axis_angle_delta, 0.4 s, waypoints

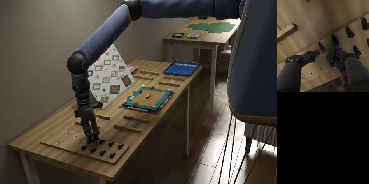R 773 49 38, -1 0 -100, -71 70 1, 21, tips 0 -22 176, 15 21 178, -15 21 178. Base. Camera 228 1042 773, 26 -87 -43, -96 -26 -6

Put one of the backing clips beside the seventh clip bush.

position: 0.0 0.0 -0.5; rotation: -0.68 -0.01 -0.73 0.5; gripper: 2.1; thumb: 0.0 0.0 0.0; index: 0.0 0.0 0.0; middle: 0.0 0.0 0.1
base: 0.0 0.0 0.0
